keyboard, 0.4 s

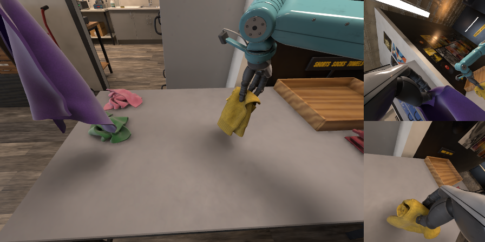R 204 254 386, -18 98 -11, 86 21 47, 10, tips 14 33 125, 21 58 126, 4 59 126. L -253 -21 251, 57 65 50, -48 76 -43, 2, tips 15 -37 124, 21 -54 127, 4 -54 126. Base. Head 0 43. Camera 1279, 0 68 73, 100 0 0

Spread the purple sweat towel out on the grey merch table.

R> d44 r6 w15 i1 e14 l2 x10 thumb 0 -1 0 index 1 1 0 L> x2
